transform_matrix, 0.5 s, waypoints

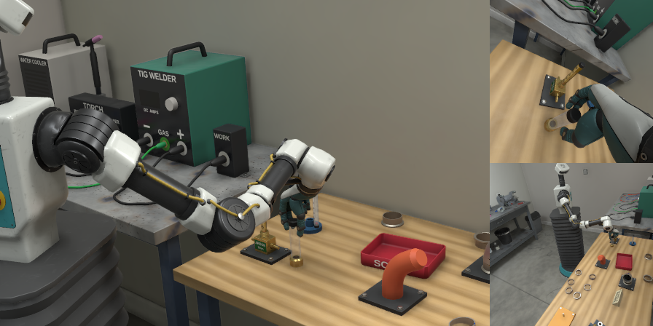R 508 -419 104, 0 0 -100, 70 72 0, 36, tips 15 21 124, 24 72 125, 6 73 125, -10 40 62, -22 40 57. Base. Camera -1141 -977 916, 87 36 -34, 35 -93 -8
matrix: -0.719 0.695 0.000 0.508 0.695 0.719 0.002 -0.419 0.001 0.001 -1.000 0.104; gripper: 0.036; thumb: 0.015 0.021 0.124; index: 0.024 0.072 0.125; middle: 0.006 0.073 0.125; ring: -0.010 0.040 0.062; little: -0.022 0.040 0.057
base: 0.000 0.000 0.000

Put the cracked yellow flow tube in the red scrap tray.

matrix: -0.719 0.696 0.000 0.512 0.696 0.719 0.002 -0.410 0.001 0.002 -1.000 0.194; index: 0.024 0.073 0.125; middle: 0.006 0.072 0.125; ring: -0.010 0.040 0.066; little: -0.021 0.039 0.058
